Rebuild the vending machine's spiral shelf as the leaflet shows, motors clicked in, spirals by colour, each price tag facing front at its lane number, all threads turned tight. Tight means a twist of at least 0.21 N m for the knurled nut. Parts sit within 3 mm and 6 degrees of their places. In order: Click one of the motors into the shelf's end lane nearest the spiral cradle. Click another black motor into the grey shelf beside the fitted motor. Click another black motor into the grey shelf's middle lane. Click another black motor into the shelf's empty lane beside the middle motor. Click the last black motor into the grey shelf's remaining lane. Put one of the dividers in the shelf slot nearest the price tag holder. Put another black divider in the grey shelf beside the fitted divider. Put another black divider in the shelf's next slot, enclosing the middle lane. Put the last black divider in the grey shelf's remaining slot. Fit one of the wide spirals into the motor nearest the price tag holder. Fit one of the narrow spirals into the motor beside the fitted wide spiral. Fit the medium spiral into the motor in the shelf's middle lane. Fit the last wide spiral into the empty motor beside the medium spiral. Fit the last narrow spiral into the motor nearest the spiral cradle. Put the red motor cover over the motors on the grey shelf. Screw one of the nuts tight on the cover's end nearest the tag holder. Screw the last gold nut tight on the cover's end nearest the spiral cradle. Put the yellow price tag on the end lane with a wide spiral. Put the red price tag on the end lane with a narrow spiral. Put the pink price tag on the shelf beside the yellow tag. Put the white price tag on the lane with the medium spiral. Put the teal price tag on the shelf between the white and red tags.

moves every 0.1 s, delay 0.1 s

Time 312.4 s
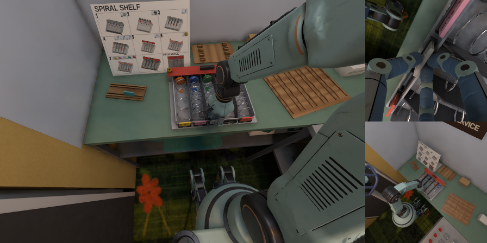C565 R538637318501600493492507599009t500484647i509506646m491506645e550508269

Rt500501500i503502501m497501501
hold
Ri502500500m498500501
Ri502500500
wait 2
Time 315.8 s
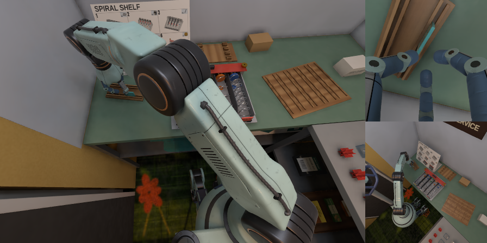C565 R434630351501600506489506401024t500480646i517510646m482510646e499548293

R510512506
R506513503
R503514501501500500500
R501513500
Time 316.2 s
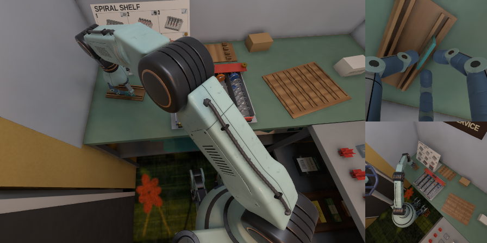C565 R437636352501600506489506401024t500480646i517510646m482510646e500549294

R500507500
hold
hold
Rt500504500i496498500m504498500
hold
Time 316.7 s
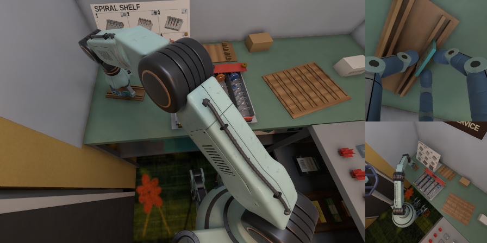C565 R437638352501600507489507401024t500480646i517510646m483510646e500549294

Rt500504500i496498500m504498500
Rt500504500i496498500m504498500
Rt500504500i496498500m504498500
Rt500504500i496498500m504497500
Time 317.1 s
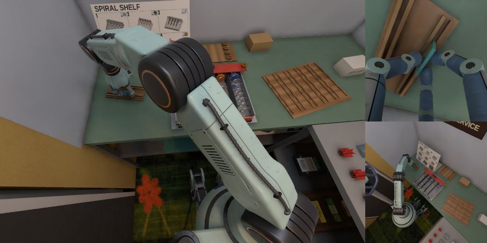C565 R437638352501600507489507401013t500486646i512507647m487508647e500549294

Rt500504500i496497500m504497500
Rt500499500i495497500m504497500
Rt500499500i500500499m505497500
Ri501500499m505496499
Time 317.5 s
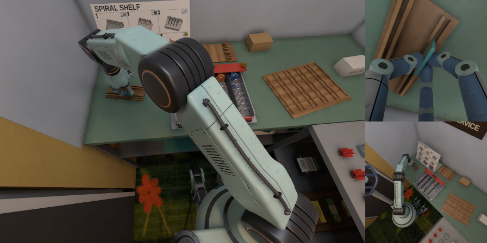C565 R437637352501600507489507401007t500486647i509505647m491506647e500549294

Rt500503499i496497498m503498498
Rt500508496i490494495m508495494
Rt500513494i484491491m514492490
Rt500514493i484490490m515491489
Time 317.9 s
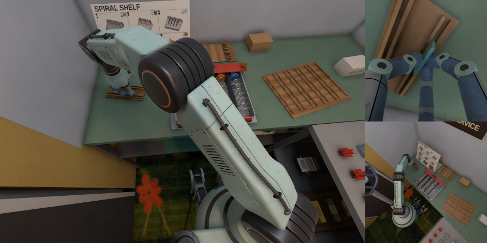C565 R437638352501600507489507401002t500487646i506504646m494504646e500549294

hold
hold
R500490500
R501479500
